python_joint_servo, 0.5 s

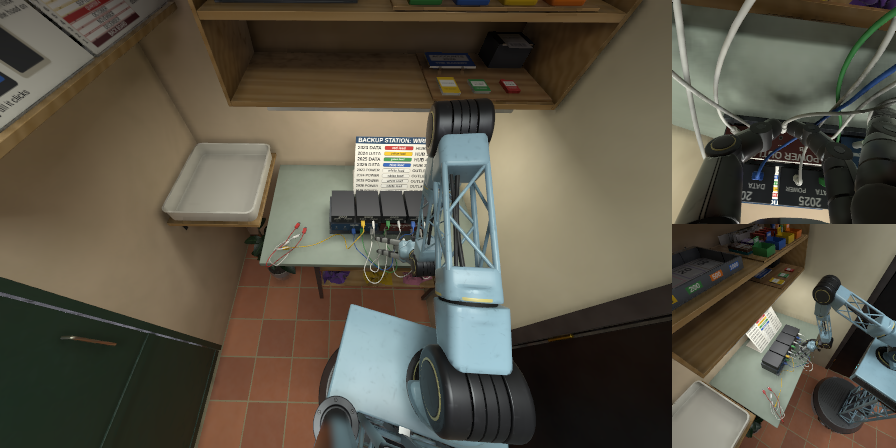R joints -13 63 -9 136 -10 -64 -88, 601 68 42, 67 16 -72, -29 95 -6, 4, tips 0 -15 175, 30 118 163, 0 13 177, -30 126 156. Torso joints 701. Base. Camera 8 224 1000, 53 16 -83, 28 -96 0
arm.servo_j([-0.234, 1.106, -0.153, 2.377, -0.167, -1.118, -1.536])
arm.gripper.move(0.004)
arm.move_thumb(0.000, -0.015, 0.175)
arm.move_index(0.030, 0.118, 0.163)
arm.move_middle(0.000, 0.013, 0.177)
arm.move_ring(-0.030, 0.126, 0.156)
torso.move(0.701)
base.move(0.000, 0.000, 0.000)

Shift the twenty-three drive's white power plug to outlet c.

arm.servo_j([-0.241, 1.118, -0.145, 2.326, -0.133, -1.120, -1.562])
arm.gripper.move(0.000)
arm.move_thumb(0.000, 0.013, 0.159)
arm.move_index(0.030, 0.123, 0.158)
arm.move_middle(0.000, -0.030, 0.149)
torso.move(0.702)
